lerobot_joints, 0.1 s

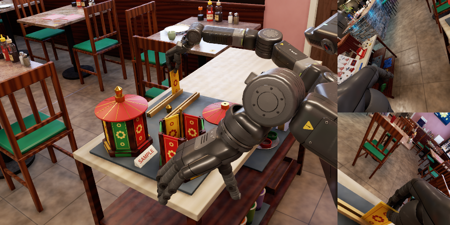R joints 123 59 -114 53 89 -56 20, 633 -593 147, 7 -3 -100, 91 -41 8, 0, tips 15 38 124, 24 52 126, 7 53 125, -10 40 65, -21 39 59. L joints 14 120 29 101 114 -80 25, 410 379 345, 0 0 -100, -100 0 0, 96, tips 15 12 123, 21 -106 124, 4 -106 125, -13 -107 122, -28 -104 102. Torso joints 192. Base. Camera 360 788 748, 19 -84 -51, -98 -18 -8
{"right_j1.pos": 123.0, "right_j2.pos": 59.3, "right_j3.pos": -113.8, "right_j4.pos": 53.1, "right_j5.pos": 88.6, "right_j6.pos": -55.7, "right_j7.pos": 19.7, "right_grip.pos": 0, "right_thumb_x.pos": 14.7, "right_thumb_y.pos": 38.2, "right_thumb_z.pos": 124.0, "right_index_x.pos": 23.8, "right_index_y.pos": 52.2, "right_index_z.pos": 125.6, "right_middle_x.pos": 6.6, "right_middle_y.pos": 53.1, "right_middle_z.pos": 124.6, "right_ring_x.pos": -9.9, "right_ring_y.pos": 40.2, "right_ring_z.pos": 65.2, "right_little_x.pos": -21.5, "right_little_y.pos": 39.4, "right_little_z.pos": 58.8, "left_j1.pos": 14.3, "left_j2.pos": 120.3, "left_j3.pos": 28.9, "left_j4.pos": 101.2, "left_j5.pos": 114.1, "left_j6.pos": -79.5, "left_j7.pos": 24.5, "left_grip.pos": 100, "left_thumb_x.pos": 15.0, "left_thumb_y.pos": 12.0, "left_thumb_z.pos": 123.1, "left_index_x.pos": 21.1, "left_index_y.pos": -105.6, "left_index_z.pos": 124.2, "left_middle_x.pos": 4.0, "left_middle_y.pos": -106.2, "left_middle_z.pos": 125.3, "left_ring_x.pos": -12.6, "left_ring_y.pos": -106.9, "left_ring_z.pos": 121.5, "left_little_x.pos": -28.2, "left_little_y.pos": -104.4, "left_little_z.pos": 102.2, "t1.pos": 192.0, "forward.pos": 0.0, "left.pos": 0.0, "turn_left.pos": 0.0}

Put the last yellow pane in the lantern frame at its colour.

{"right_j1.pos": 125.0, "right_j2.pos": 58.4, "right_j3.pos": -112.7, "right_j4.pos": 51.8, "right_j5.pos": 88.5, "right_j6.pos": -58.6, "right_j7.pos": 18.7, "right_grip.pos": 0, "right_thumb_x.pos": 21.7, "right_thumb_y.pos": 81.2, "right_thumb_z.pos": 96.0, "right_index_x.pos": 17.8, "right_index_y.pos": 28.2, "right_index_z.pos": 112.6, "right_middle_x.pos": 4.6, "right_middle_y.pos": 33.1, "right_middle_z.pos": 111.6, "right_ring_x.pos": -9.9, "right_ring_y.pos": 40.2, "right_ring_z.pos": 62.2, "right_little_x.pos": -20.6, "right_little_y.pos": 39.4, "right_little_z.pos": 56.6, "left_j1.pos": 14.3, "left_j2.pos": 120.2, "left_j3.pos": 28.9, "left_j4.pos": 101.2, "left_j5.pos": 114.1, "left_j6.pos": -79.5, "left_j7.pos": 24.5, "left_grip.pos": 100, "left_thumb_x.pos": 15.0, "left_thumb_y.pos": 12.0, "left_thumb_z.pos": 123.1, "left_index_x.pos": 21.1, "left_index_y.pos": -105.6, "left_index_z.pos": 124.2, "left_middle_x.pos": 4.0, "left_middle_y.pos": -106.2, "left_middle_z.pos": 125.3, "left_ring_x.pos": -12.6, "left_ring_y.pos": -106.9, "left_ring_z.pos": 121.5, "left_little_x.pos": -28.2, "left_little_y.pos": -104.4, "left_little_z.pos": 102.2, "t1.pos": 192.1, "forward.pos": -0.1, "left.pos": -0.1, "turn_left.pos": 0.0}
